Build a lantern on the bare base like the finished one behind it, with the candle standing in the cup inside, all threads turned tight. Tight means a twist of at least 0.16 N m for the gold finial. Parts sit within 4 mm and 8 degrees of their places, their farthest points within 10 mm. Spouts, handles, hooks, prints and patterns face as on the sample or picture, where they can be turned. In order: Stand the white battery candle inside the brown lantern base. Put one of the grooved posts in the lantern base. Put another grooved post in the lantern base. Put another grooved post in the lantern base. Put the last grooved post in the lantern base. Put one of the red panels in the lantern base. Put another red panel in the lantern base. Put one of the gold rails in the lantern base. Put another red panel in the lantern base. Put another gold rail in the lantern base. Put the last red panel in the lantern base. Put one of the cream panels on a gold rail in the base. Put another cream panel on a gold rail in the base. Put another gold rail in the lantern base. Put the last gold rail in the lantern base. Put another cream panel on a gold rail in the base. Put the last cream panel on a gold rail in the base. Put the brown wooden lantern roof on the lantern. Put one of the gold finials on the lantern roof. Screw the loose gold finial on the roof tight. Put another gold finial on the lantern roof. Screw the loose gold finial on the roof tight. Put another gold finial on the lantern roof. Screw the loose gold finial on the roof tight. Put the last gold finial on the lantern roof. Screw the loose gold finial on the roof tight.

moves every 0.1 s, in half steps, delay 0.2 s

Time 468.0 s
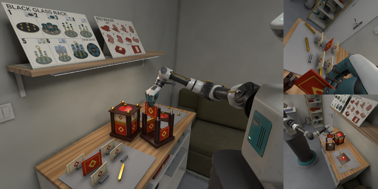C519 R518607501489599501429493430000t515539624i524554625m506553625r490543556l478542551e602571472

R501574496
R501578498502500499500
R501582498
R501582496
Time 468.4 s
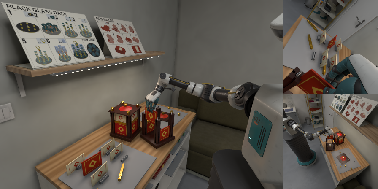C519 R518619501489599501429493430000t515539624i524554625m506553625r490543556l478542551e602577471

R501582496
R501580498
R501566498
R501552496
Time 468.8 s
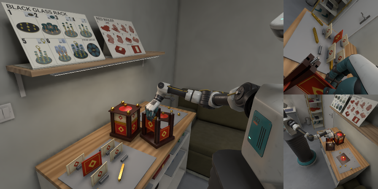C519 R518637501489599501428493430000t515539624i524554625m506553625r490543556l478542551e598586467

R501536496
R503528497
R503520497
R501516498
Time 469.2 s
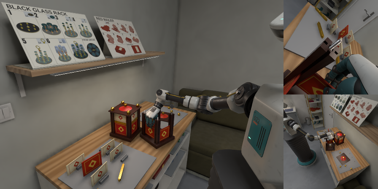C519 R518647501489599502429493430000t515539624i524554625m506553625r490543556l478542551e595590464

hold
hold
R503498495
hold
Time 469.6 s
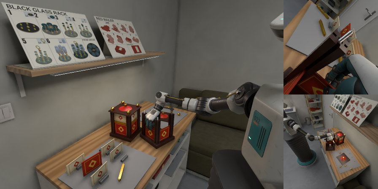C519 R518650501489599502429493430000t515540624i524554625m506553625r490543556l478542551e594591463

hold
Rt500507498i499496499m500496498
Rt501500500i500499500m500499500
R501496498t500498500i500502500m500502500
Rt500496500i500504500m500504500
Rt500494500i500507500m500508500r500499502l500499501
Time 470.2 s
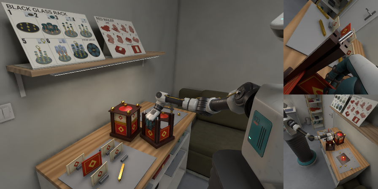C519 R518650501489599502429493430001t515538625i524555626m506553626r490543556l478542551e594591463

Ri500506500m500507500r500500504l501498505
Rt500497500i500503500m500504500r500499504l500499503
Rr500497504l501498505
Rr500498504l500500503
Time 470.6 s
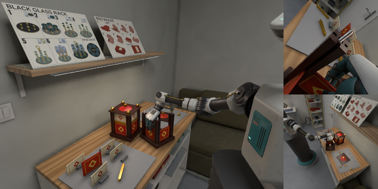C519 R518651501489599502429493430014t515532625i524561625m506561625r490542559l478541554e594591463

Rr500498503
R503490497r500500502l500500502
R503480497r500500502
R503458497
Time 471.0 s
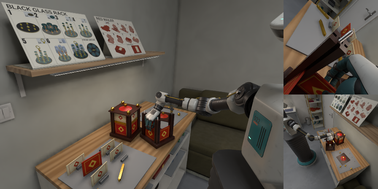C519 R518650501489599502429493430014t515532624i524562625m506561625r490540563l478540557e594591463

R503434497r500500502l501500501
R501408498
R501390498l501499501
R497392488500504500500r500501500
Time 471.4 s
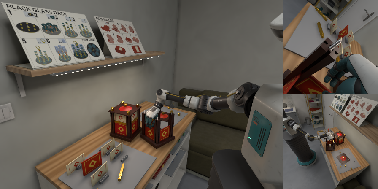C519 R518641501489599502428494430014t515532624i524561625m506561625r490540566l479540559e599586467

R488410470499508498500
R473450445499514498500t500494500i500506500m500506500
R458496420499522496500
R448532406497528497500
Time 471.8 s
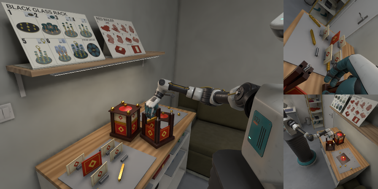C519 R517623498490599502426494433015t515532624i524562625m506562625r490540566l479539560e604577471

R444548399497530497500
R444550401499530498500
R445550403499528498500
R445550403499530498500
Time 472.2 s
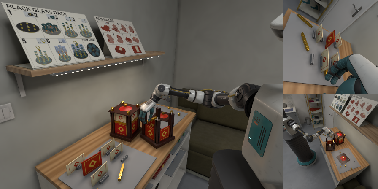C519 R506629480493600503415496448026t515526624i524567625m506567625r490540566l479539560e603589465

R445550403499530498500
R448552406499530498500
R448554406499530496500
R448556408499530496500
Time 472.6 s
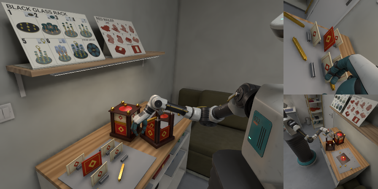C519 R495639461495600503406497466026t515526624i524567625m506567625r490540566l479539560e593612447

R448556406499528496500
R448558408499528498500
R450558408499530498500
R454558415499528498500
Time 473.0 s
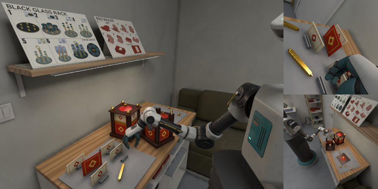C519 R485651443498600502401499486026t515526624i524567625m506567625r490540566l479539560e581624421

R459554426499524498500
R471544446500520500500
R482532465500514500500
R493518481
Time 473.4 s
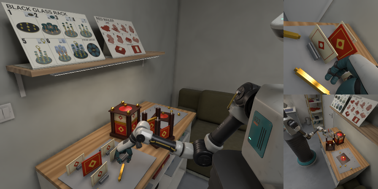C519 R476663428500600500400500504026t515526624i524567625m506567625r490540566l479539560e574626402

R498506492500502500500
hold
hold
hold
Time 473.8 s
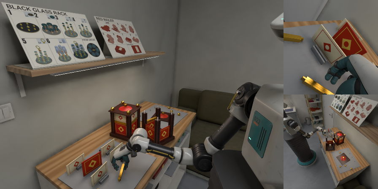C519 R474666424501600500400500508026t515526624i524567625m506567625r490540566l479539560e573626399

hold
hold
R504498501
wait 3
R499502498501502502500t500501500i500499500
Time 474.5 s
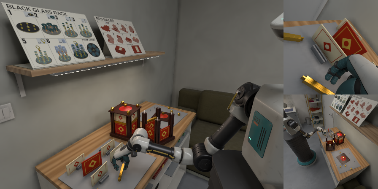C519 R474667425500600500400500508026t515526624i524567625m506567625r490540566l479539560e573626399

R499510498t500506499i500497499m500497499l500500499
R499524498t500503500i500497500m500497500l500501500
R499532498t500506499i500497499m500497499r500500499l500500499
R501528498t500498500i500501500m500501500r500499500l500500501
R501518498t500504499i500498499m500498499r500500499l500500499
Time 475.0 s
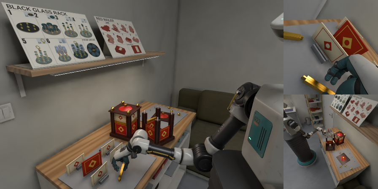C519 R474670425500600500400500509020t515530624i524565625m506565625r490540566l479539559e573626399

R501508498t500502501i500497501m500496501r500500501l500500501
R501502498i500497501m500496501
Rt500502501i500497501m500496501
Rt500505500i500495500m500495500
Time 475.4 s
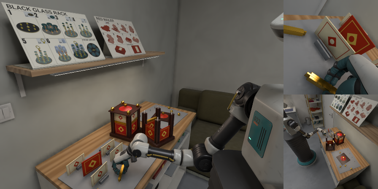C519 R473674425500600500400500509014t515533624i524562625m506562625r490540566l479539559e573626399

Rt500506500i500494500m500497500
Rt500503499i500498499m500498499
Rt500509497i499496498m500496498r500500498l500500499
R501494498t501516494i498493497m500493496r500500497l501500497
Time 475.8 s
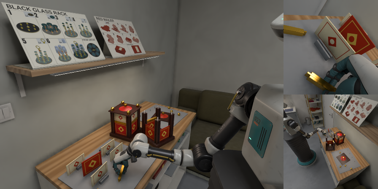C519 R473674425500600500400500509011t515533626i524559626m506559626r490540566l478539560e573626399

R501484498t502519493i498491497m499491496r500500497
R502464501500498500500r500500497l501501497
R507440511500492500500r500500497l501500497
R515422527501484502500r500500497l501500498
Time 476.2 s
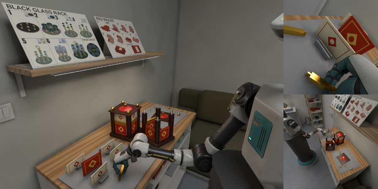C519 R474673425500600500400500509009t515535624i524559626m506559625r490540563l479539557e573626399

R529414546501474502500t501517494m500491496r500500497l500500498
R537412561498466501500
R541412568498462501500r500501497l500500498
R541414570500462500500
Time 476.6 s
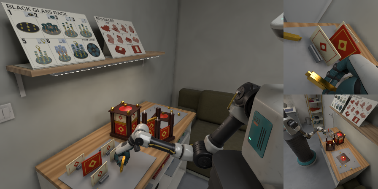C519 R477658431499600500400499496009t515535624i524559626m506559625r490540560l479540554e576625412

R544416571501462502500l500501498
R544416573499462502500
R545416575498462501500r499501499
R545418577498462501500
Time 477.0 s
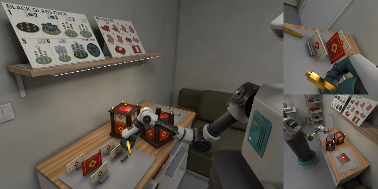C519 R486642445498600500404498471009t515535624i524559626m506559625r490541558l479540552e582617436

R545420577498462501500r500501499l500501499
R546424579498464501500
R546424581498468501500
R549430582498476501500r500501499
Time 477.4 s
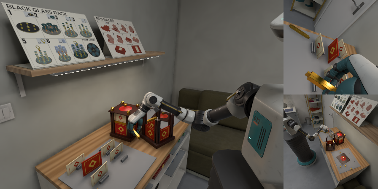C519 R495628461498600499415498447009t515535624i524559626m506559625r490542557l478541551e588601456

R549434582
R552440585500496500500
R553446589
R555468591
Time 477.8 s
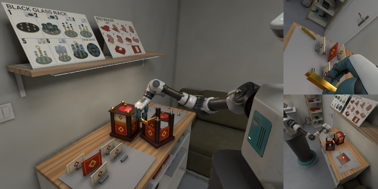C519 R504614477497600498424497436009t515535624i524559626m506559625r490543556l478542551e593585466

R555494591
R545524575
R530550550
R516556523
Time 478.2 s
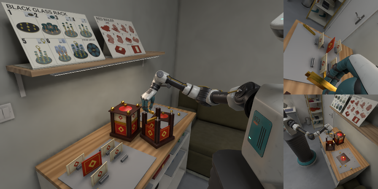C519 R515610496497600498424497436009t515535624i524559626m506559625r490543556l478542551e597577470

R508544506
R504522499
R501508496
hold
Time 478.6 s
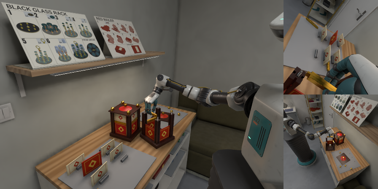C519 R518620501498600498424497435009t515535624i524559626m506559625r490543556l478542551e596580469

hold
hold
R505496497
R505498497502498501500
R505500497
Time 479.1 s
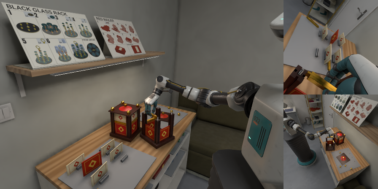C519 R518621501498600498424497435009t515535624i524559626m506559625r490543556l478542551e596580469

R503504497
R503506497
R501508496
R501504496
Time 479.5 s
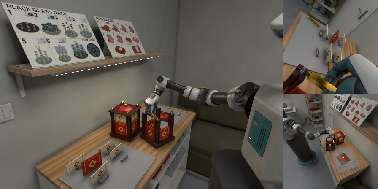C519 R518622501497600499424497435009t515535624i524559626m506559625r490543556l478542551e597580469

hold
hold
hold
hold
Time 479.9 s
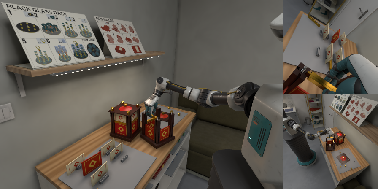C519 R518624501497600499424497435009t515535624i524559626m506559625r490543556l478542551e597581469

hold
R503494495
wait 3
R501506496
R501520496
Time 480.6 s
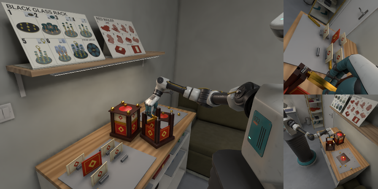C519 R519624501497600499424497435009t515535624i524559626m506559625r490543556l478542551e597580469

R501544498
R503560497
R503564497
R503558497
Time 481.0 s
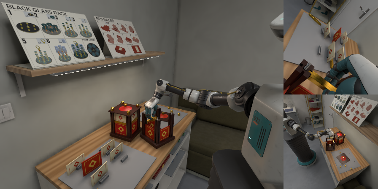C519 R518632501497600498424497435009t515535624i524559626m506559626r490543556l478542551e596584467

R503544495
R503530495
R503520497500500500500
R503516497
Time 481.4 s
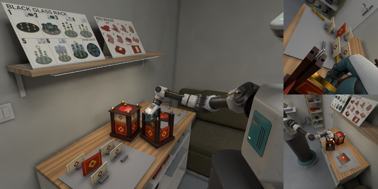C519 R518642501497600499424497435009t515535624i523559626m506559626r490543556l478542551e594588465

R503508495
hold
R503498497
hold
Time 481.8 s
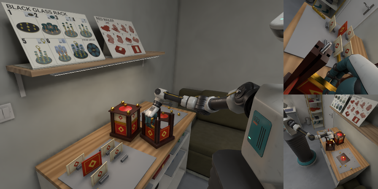C519 R518645501497600498424497435009t515535624i523559626m506559625r490543556l478542551e593590464

hold
Rt501509497i499495498m500495498
Rt500501500i500500501m500499500
R503494497t500498500i500502500m500502500
Rt500496500i500504500m500504500
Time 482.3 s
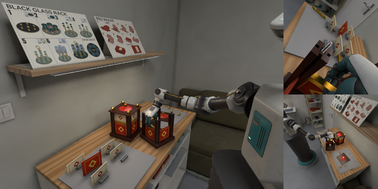C519 R518645501497600498424497435009t515535624i523560626m507559626r490543556l478542551e592590464

Rt500493499i500507499m500507499r500499502l500499501
Rt500494500r500498506l501497503
Rt500497500i500502500m500503500r500499505l501498505
Rr500499503
